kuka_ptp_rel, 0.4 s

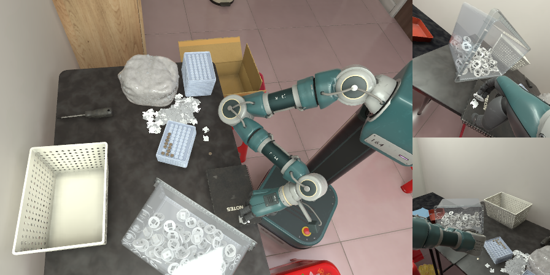R joints 34 49 -64 134 11 -116 106, 407 -189 53, 7 -7 -99, 70 -71 10, 43, tips 15 18 124, 24 76 125, 7 75 125, -10 40 66, -22 39 59. Torso joints 611. Camera 731 -259 949, -45 -21 -87, -56 82 10

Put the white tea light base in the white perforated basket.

PTP_REL {A1 14.40, A2 1.91, A3 -16.77, A4 1.46, A5 7.94, A6 0.42, A7 12.25}
